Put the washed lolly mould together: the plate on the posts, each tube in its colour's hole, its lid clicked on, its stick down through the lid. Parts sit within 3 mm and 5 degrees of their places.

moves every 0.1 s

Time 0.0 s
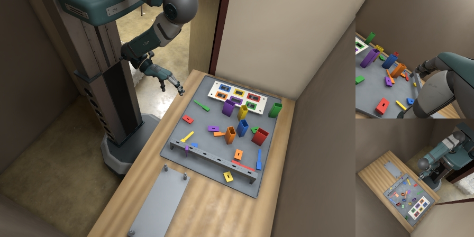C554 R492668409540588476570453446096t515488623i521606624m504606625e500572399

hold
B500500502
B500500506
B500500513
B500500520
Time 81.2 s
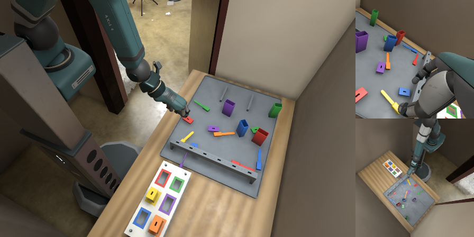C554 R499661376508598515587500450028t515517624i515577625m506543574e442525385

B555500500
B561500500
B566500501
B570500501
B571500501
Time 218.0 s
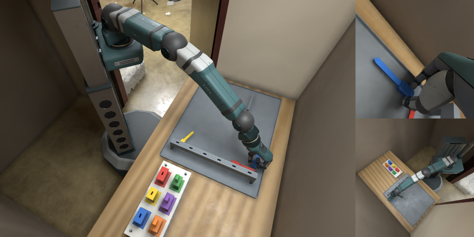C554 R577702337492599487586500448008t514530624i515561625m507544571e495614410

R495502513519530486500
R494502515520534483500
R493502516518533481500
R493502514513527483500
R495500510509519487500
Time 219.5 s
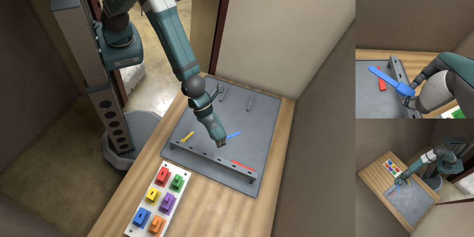C554 R531668347522597507533499406008t515530625i515561625m507544571e470559420

R422497485496496513500
R423499480495495515500
R423500475494494515500
R424501471494494515500
R426501466494494515500
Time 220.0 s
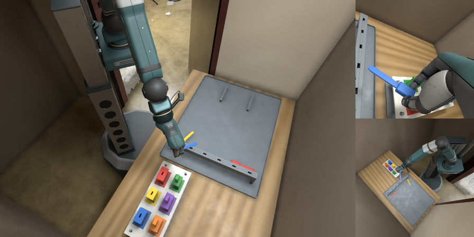C554 R492668335498600499542500409008t515530625i515561625m507544571e455553419

R427501462494495514500
R429503457494497512500
R432506454495500510500
R435512450497504507500
R440520448498506504500
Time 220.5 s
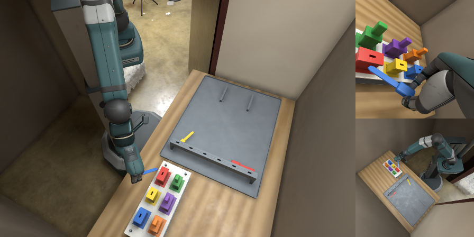C554 R458671313481598492542500409008t515530625i515561625m507544571e443559408

R450535451499507502500
R462547459499506501500
R482548475
R501540491499499500500
R515520501499497500500
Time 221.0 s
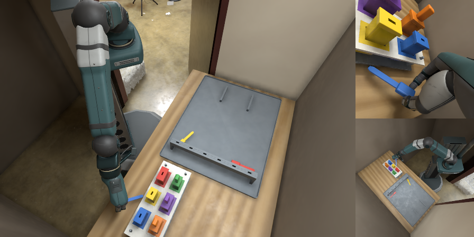C554 R447692299479598493537501407008t515530625i515561625m507544571e439579393

R519501505
R515484505500500498500
R508475505501503497500
R503476506502509493500
R502482509504516488500
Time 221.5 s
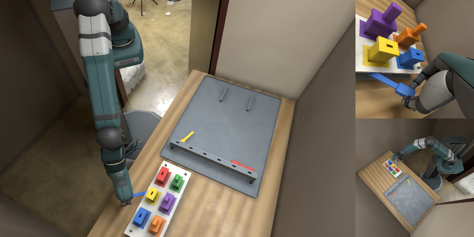C554 R453683302487599495529500404008t515530625i515561625m507544571e441573396

R501486511504521484500
R502489513503524482500
R503491513502525481500
R505492511500525481500
R506492510498524480500
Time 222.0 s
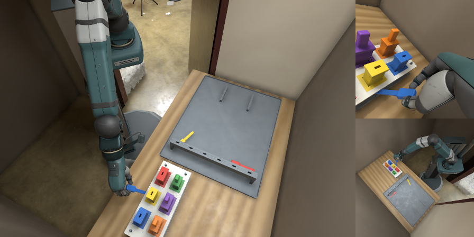C554 R456678308519598497486500401008t515530625i515561625m507544571e440566401

R508493509497523480500
R512493506495521480500
R516493501494517481500
R520494496495510486500
R522496492497503493500
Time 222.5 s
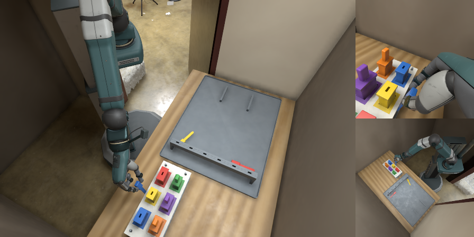C554 R465674308545587480458500409008t515530625i515561625m507544571e442563404

R515498494
hold
hold
hold
R500488500
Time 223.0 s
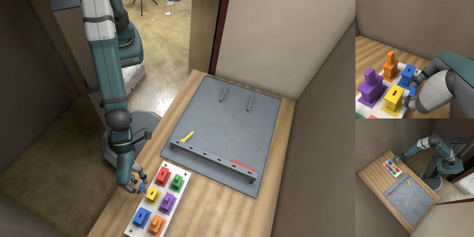C554 R467673307546587480459500409008t515530625i515561625m507544571e443564403

R498473500
R496454498501500501500
R496443495
R499439482502499502500
R503448469503498503500
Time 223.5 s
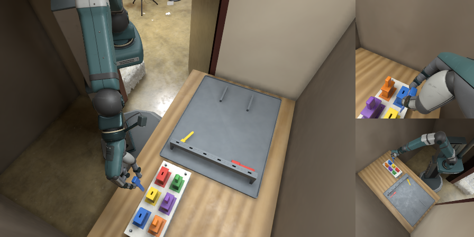C554 R466647302544588482460501409008t515530625i515561625m507544571e441555412

R508481457503498502500
R511515453502498502500
R509530463
R506528478500499501500
R502516491
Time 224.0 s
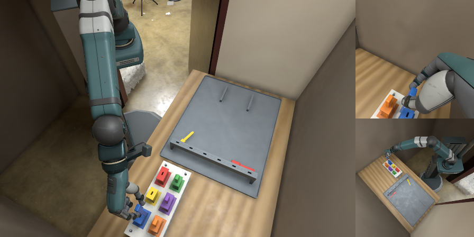C554 R470654285542590486462503407008t515530625i515561625m507544571e443569399

hold
hold
hold
R493503503498500501500
R487507505
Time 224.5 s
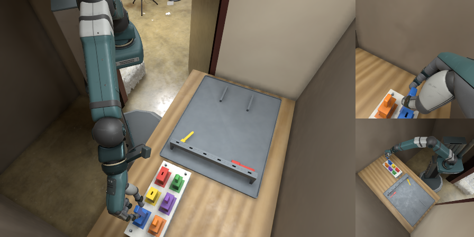C554 R468655285541590484462501407008t515530625i515561625m507544571e443570399

R487508505498500501500
R492507503499500501500
R496507501
R499506500
R500504500
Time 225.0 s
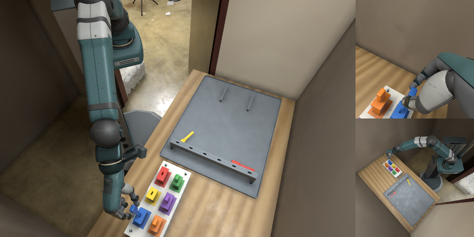C554 R465659286540590484462500407008t515530625i515561625m507544571e442570399

hold
hold
hold
R502501500498503496500
R504503500496506492500
R504509500497506493500
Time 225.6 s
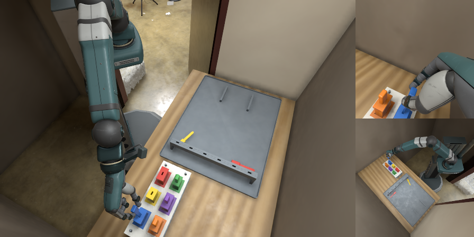C554 R466659286544587479458499409008t515530625i515561625m507544571e442570399

R502515500498504495500
R501524500
R500530500
R500526500
R500518500t501502500i500498500m500500499
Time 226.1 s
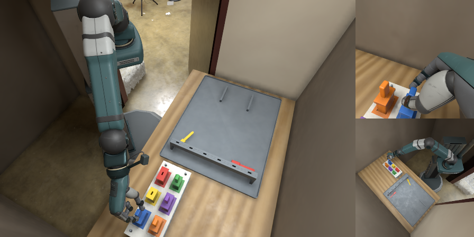C554 R467671285547585476455500411008t515530625i515561625m507544571e443576395

R500509501t500501500i500499500
Rt500499500i500501500m500500501
Rt500497500i500503500m500500501
Rt500495500i500505500
Ri500506500m500500501
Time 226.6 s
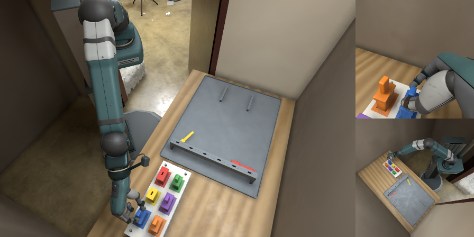C554 R467673286547585476455500411012t515527625i515564626m507544572e443577394

Rt500498500m500500502
hold
Rt500501500
Rm499500501
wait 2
R503484501500498502500
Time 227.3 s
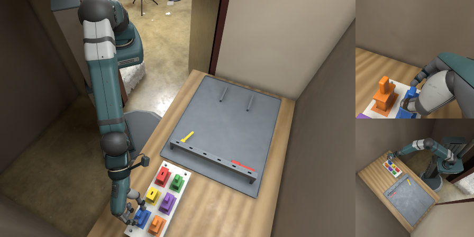C554 R467673286547585476455500411016t515525625i516568626m506544574e443577394

R509468504501495504500t500506500i500494500
R525456513503489508500
R543454523504482512500t500506500i500494500
R557463530503475515500t500506498i500494498
R564477535502471517500t501516495i502484495m500500498
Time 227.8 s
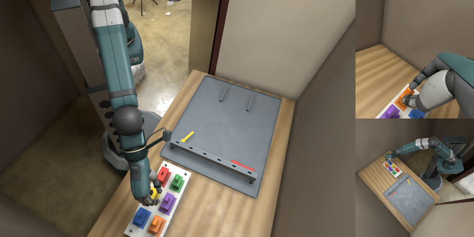C554 R485653296534594492484497401003t515534624i516560625m506544574e448565403

R565490535500469518500t500505498i500494498m501500500
R564498534499469517500t501510497i502490497m500500498
R561505534497469516500t501509497i502492497m500500497
R559509534495469516500t502514494i503487494
R557513534493468515500t499492503i498508503m500500502
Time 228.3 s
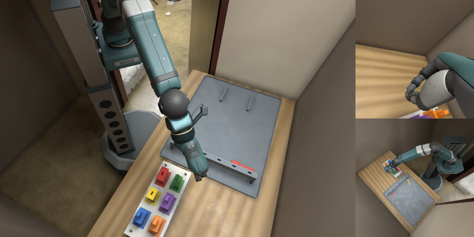C554 R515654313505600498540496409000t516542621i519552623m506544570e461564409

R556516534491469514500
R555522535489469513500i497508502
R555527535488470511500t500496501
R556535536486470510500m500500501
R555543537485471509500
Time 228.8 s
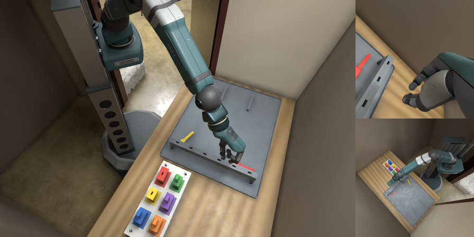C554 R543669329490596475584494446003t515533625i516560625m506544574e474569413

R549553534485474507500
R541558529487479504500
R526553519490486502500
R514542511494492501500
R505524505497497500500
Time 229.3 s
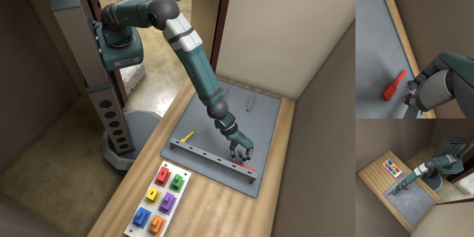C554 R558693339493589455596494472004t515533625i516560625m506544575e487585412

hold
hold
hold
R499506496
R497512492500501500500
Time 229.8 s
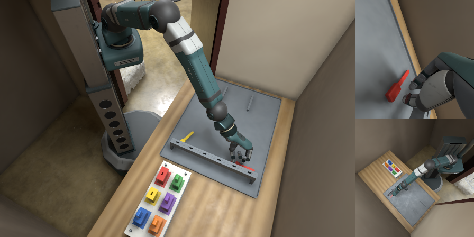C554 R558696338493589455596493472004t515533625i516560625m506544575e488587412

R496516491500502500500
R496515492
R496512493
R497508495500501500500
R498505497
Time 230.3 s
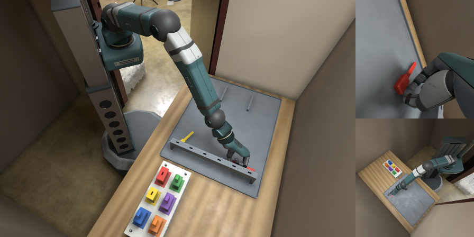C554 R556702334492589455595493470004t515533625i516560625m506544575e488593409

R500502500499500500500
R502501505498497501500
R504501509497495503500
R505501512496493504500
R504501513494492504500
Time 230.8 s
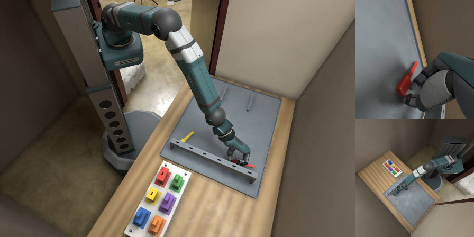C554 R557702338492586450598496478004t515533625i516560625m506544575e489593410

R503501514490489504500
R503502515486487504500
R503502516484487503500
R502503516485488502500
R501503516488491502500
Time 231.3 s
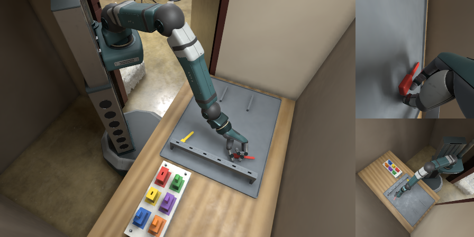C554 R559702345501571430600499500004t515533625i516560625m506544575e492591413

R500503516492493501500i500501501
R499502516496496501500
R499501516498497501500t500496500i499504501
R499495510i499504500
R499487504
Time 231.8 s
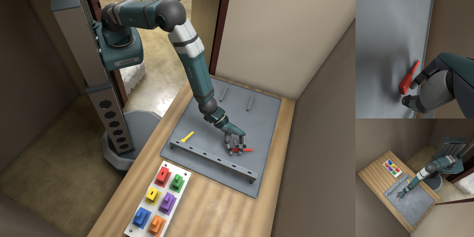C554 R559701351505567426600500507009t515530625i515564626m506544575e493589416

R500480500i500502499
R500479501
R501486501i500500499
hold
R500500499
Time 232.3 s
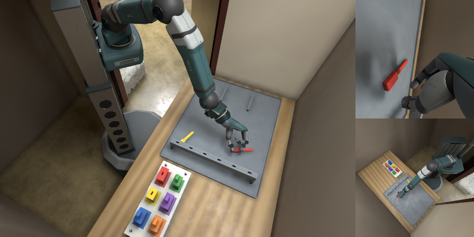C554 R559694351505567426600500507010t515529625i515564625m506544575e491583418

Ri500500501
R500500500500500500500
hold
R500498500504502500500t500495500i500505500
R500495500510505500500
R500493500517510500500
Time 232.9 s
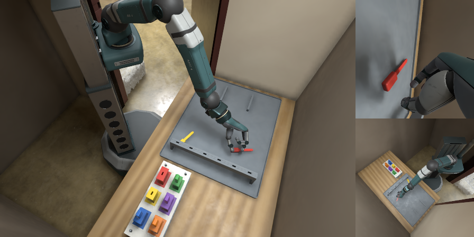C554 R559693351502572430600500503015t515526625i515568626m506544575e490582418

R501492501523515499500
R501493502526520498500
R501495502526523496500
R500497501525525494500
R499498501523526493500
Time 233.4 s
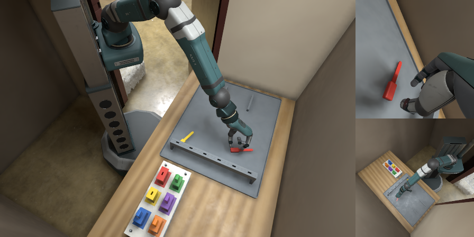C554 R559692353490595470595499467017t515524625i515570626m506544575e489579417

R498499500520527491500
R498500500518528489500
R497501501517529487500
R496501501516529486500
R495501502514528484500
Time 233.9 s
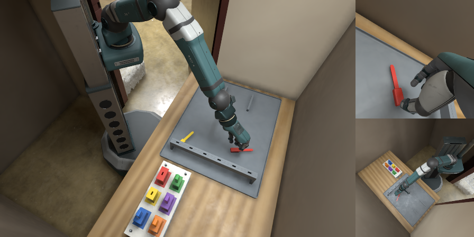C554 R558692355505600505566500425017t515524625i515570626m506544575e487579416

R495502502512528482500
R494503503511527480500
R494504504510526478500
R494506506508524476500
R494508506506522474500
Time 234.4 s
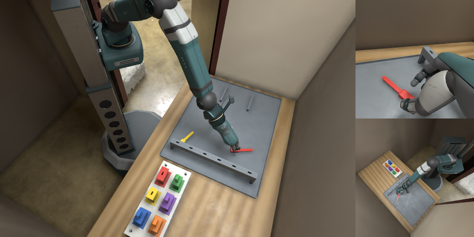C554 R557693358546588511524500403017t515524625i515570626m506544575e486578416

R494508506505518475500
R495508504503513479500
R497507503501508486500
R499504501500503493500
hold
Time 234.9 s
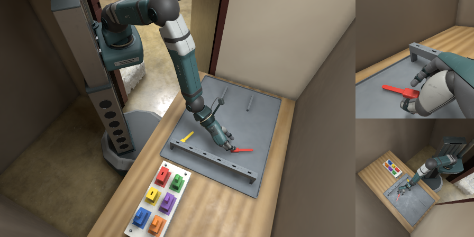C554 R556696359572569502503500400017t515524625i515570626m506544575e488583414

R500500500500500500500
hold
R500503496500501500500
R500508488500502499500
R500514487500502499500t500507500i500494500
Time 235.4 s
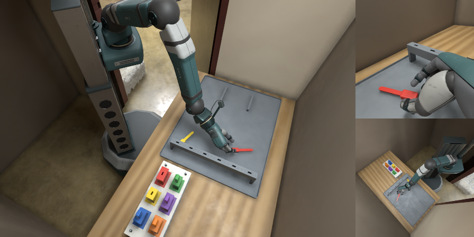C554 R556698356573568501501500400017t515525625i515570626m506544575e488585412

R500518491
R500516496t500506500i500494500
R499509499t500505500i500494500
Rt500502500i500493500
Rt499502499i500496499
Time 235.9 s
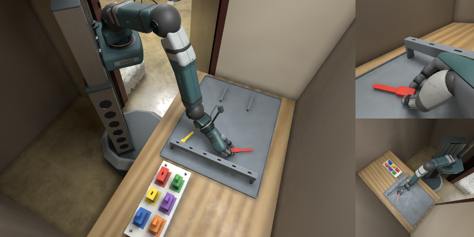C554 R556703355573568500500500400008t516531625i515563627m506544575e489590410

Rt499503499m500500498
R497494500m500500497
R493481500500501501500
R480465498500502502500t500503499m500500498
R462456497500504504500
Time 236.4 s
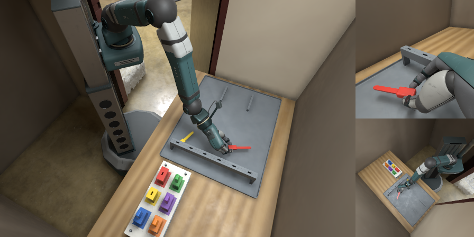C554 R550693354572569499498500400008t515531625i515562626m506544572e485583412

R446455496500505505500
R435460496501507506500
R429467495501508507500
R425473494501509507500
R423479493501509508500
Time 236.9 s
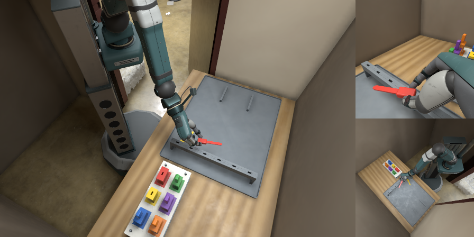C554 R514675352563577490485500401008t515531624i515562626m506544571e466559417

R422484493501510508500
R421491492502511508500
R421497491502511507500
R429503491502511507500
R440508493502509505500
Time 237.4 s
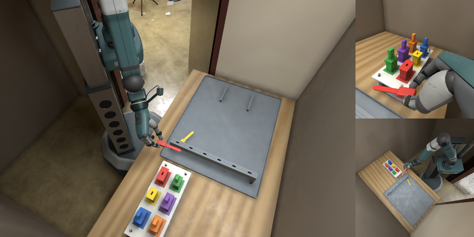C554 R477673348551584482467500406008t515531624i515562626m506544571e448550420

R450515493501508504500
R456521493501507504500
R464529493501505504500
R474536493501503503500
R488535492501501502500
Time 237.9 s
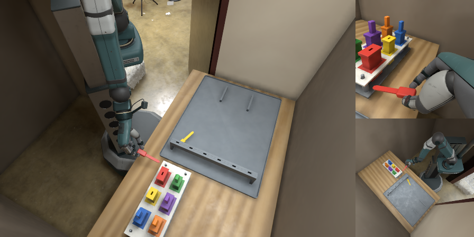C554 R459687345545587480458500409008t515531624i515562626m506544571e441557410

R503527491501499501500
R511512490500497501500
R514496491500497500500
R512482493
R509473495499499499500
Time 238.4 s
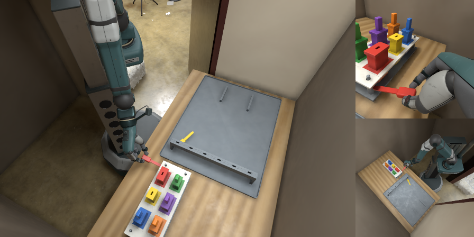C554 R465687341545587481461500408008t515531624i515562626m506544571e444561406

R510471496498501497500
R515473496497503493500
R520478494497503492500
R523483492497502492500
R525487490497500493500
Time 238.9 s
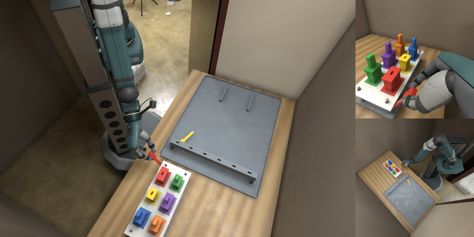C554 R474675337554580475458500409008t515531624i515562626m506544571e446555413

R526492489498498496500
R520489491
R509481496
R501466499500499500500
R498452500501499501500
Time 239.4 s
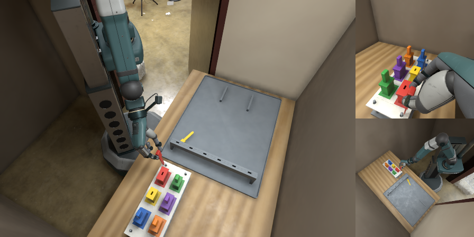C554 R480664334556579476461500408008t515530624i515562626m506544571e447552417

R499442494501499502500
R502439486502499502500
R508459476502499502500
R515496467502498502500
R517523467
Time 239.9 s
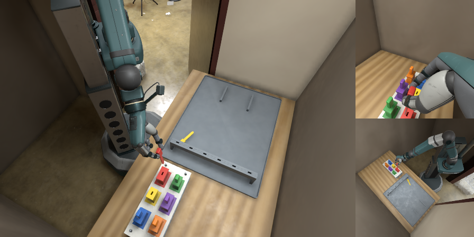C554 R483647323554582480463502407008t515531624i515562626m506544571e444546426

R513530477500498501500
R506522490
R502510497
R500503499
hold
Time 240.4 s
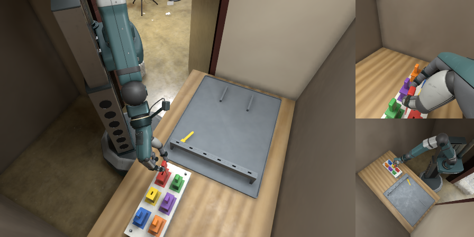C554 R486655318554582480464501407008t515530624i515562626m506544571e447552417

hold
hold
R493503503500501500500
R487506506500502500500
R487507506499502500500
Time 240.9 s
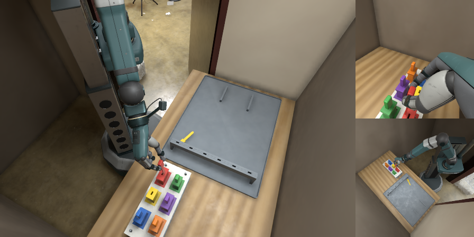C554 R483656320553582479462501407008t515530624i515562626m506544571e447552418

R492507504
R497507501
R499506500
R500504500
hold
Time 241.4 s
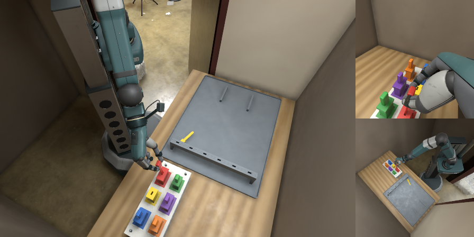C554 R481659321553582479462501408008t515530624i515562626m506544571e446552416

hold
hold
R501501501498504495500
R503503501496507490500
R504507500495506489500
R503512500496505491500
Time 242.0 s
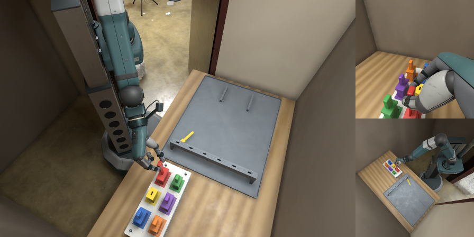C554 R483660320560575471456501410008t515531624i515562626m506544571e447554415

R502523500
R501531500499501498500
R500529500
R500521500t501502499i500498499m500500499
R499511501t500501500i500499500
